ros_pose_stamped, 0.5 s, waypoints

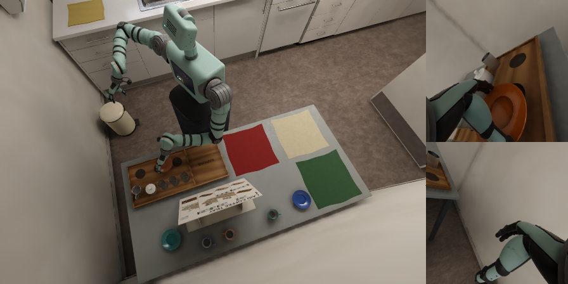R 399 -294 1061, 0 1 -100, 100 0 0, 72, tips 13 -3 105, 18 81 105, 3 82 106. L 445 181 889, 4 2 -100, -92 -38 -4, 81, tips 14 21 97, 18 -96 100, 4 -92 104. Base. Camera 431 667 2066, -25 -31 -92, -75 66 -2
right_pose: {position: {x: 0.3991, y: -0.2939, z: 1.0606}, orientation: {x: -0.708, y: -0.707, z: -0.003, w: 0.002}}
right_gripper: {position: 0.0719}
right_thumb: {thumb_x: 0.0129, thumb_y: -0.0031, thumb_z: 0.1047}
right_index: {index_x: 0.0179, index_y: 0.0813, index_z: 0.1053}
right_middle: {middle_x: 0.0033, middle_y: 0.0816, middle_z: 0.1056}
left_pose: {position: {x: 0.4450, y: 0.1808, z: 0.8892}, orientation: {x: -0.832, y: 0.555, z: -0.011, w: 0.019}}
left_gripper: {position: 0.0806}
left_thumb: {thumb_x: 0.0138, thumb_y: 0.0206, thumb_z: 0.0970}
left_index: {index_x: 0.0183, index_y: -0.0962, index_z: 0.0997}
left_middle: {middle_x: 0.0041, middle_y: -0.0925, middle_z: 0.1039}
base: {forward: 0.0000, left: 0.0000, turn_left: 0.000}

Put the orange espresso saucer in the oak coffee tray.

right_pose: {position: {x: 0.3990, y: -0.2940, z: 1.0606}, orientation: {x: -0.708, y: -0.707, z: -0.003, w: 0.002}}
right_gripper: {position: 0.0721}
right_thumb: {thumb_x: 0.0130, thumb_y: -0.0030, thumb_z: 0.1047}
right_index: {index_x: 0.0179, index_y: 0.0814, index_z: 0.1053}
right_middle: {middle_x: 0.0034, middle_y: 0.0817, middle_z: 0.1056}
left_pose: {position: {x: 0.4856, y: 0.1638, z: 0.8786}, orientation: {x: -0.831, y: 0.555, z: -0.014, w: 0.019}}
left_thumb: {thumb_x: 0.0114, thumb_y: 0.0180, thumb_z: 0.0976}
left_index: {index_x: 0.0174, index_y: -0.0810, index_z: 0.1044}
left_middle: {middle_x: 0.0044, middle_y: -0.0843, middle_z: 0.1052}
